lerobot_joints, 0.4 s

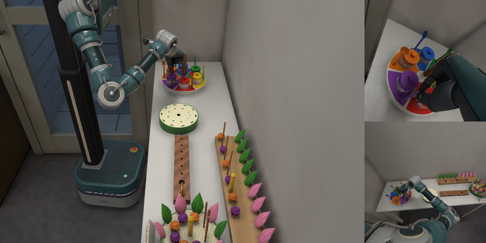R joints 27 34 -40 122 62 -80 -20, 395 -1 129, 0 2 -100, 21 98 2, 0, tips 16 39 124, 17 54 125, 7 45 63, -10 43 56, -22 41 51. Torso joints 747. Base. Camera 560 -1229 841, -7 76 -64, 99 10 2
{"j1.pos": 27.4, "j2.pos": 33.8, "j3.pos": -39.7, "j4.pos": 122.4, "j5.pos": 62.2, "j6.pos": -79.7, "j7.pos": -20.1, "grip.pos": 0, "thumb_x.pos": 15.6, "thumb_y.pos": 38.8, "thumb_z.pos": 124.4, "index_x.pos": 16.7, "index_y.pos": 53.7, "index_z.pos": 125.4, "middle_x.pos": 6.7, "middle_y.pos": 45.3, "middle_z.pos": 62.6, "ring_x.pos": -9.8, "ring_y.pos": 43.1, "ring_z.pos": 56.2, "little_x.pos": -21.6, "little_y.pos": 41.5, "little_z.pos": 51.1, "t1.pos": 747.0, "forward.pos": 0.0, "left.pos": 0.0, "turn_left.pos": 0.0}

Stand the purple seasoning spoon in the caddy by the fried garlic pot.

{"j1.pos": 27.2, "j2.pos": 33.6, "j3.pos": -40.4, "j4.pos": 122.1, "j5.pos": 61.1, "j6.pos": -79.6, "j7.pos": -20.0, "grip.pos": 0, "thumb_x.pos": 18.0, "thumb_y.pos": 49.8, "thumb_z.pos": 121.0, "index_x.pos": 17.9, "index_y.pos": 42.5, "index_z.pos": 121.2, "middle_x.pos": 6.8, "middle_y.pos": 44.5, "middle_z.pos": 63.3, "ring_x.pos": -9.9, "ring_y.pos": 43.3, "ring_z.pos": 56.0, "little_x.pos": -21.2, "little_y.pos": 41.5, "little_z.pos": 51.1, "t1.pos": 747.0, "forward.pos": 0.0, "left.pos": 0.0, "turn_left.pos": 0.0}
